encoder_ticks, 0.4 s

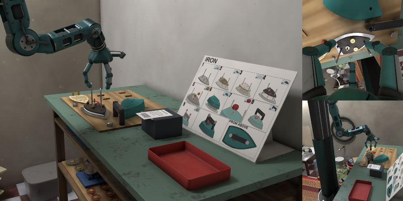R joints -25 3 102 20 -70 150, 408 192 136, 1 0 -100, -58 -81 -1, 82, tips 0 -56 153, 39 23 152, -41 24 153. Torso joints 832. Base. Camera 238 -1181 440, 26 93 -26, 96 -27 1
1762,2085,3207,2271,1255,3752,82,0,-56,153,39,23,152,-41,24,153,832,0,0,2048

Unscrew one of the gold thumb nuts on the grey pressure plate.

1760,2082,3070,2295,1383,3699,48,0,-38,153,23,13,152,-24,14,153,832,0,0,2048
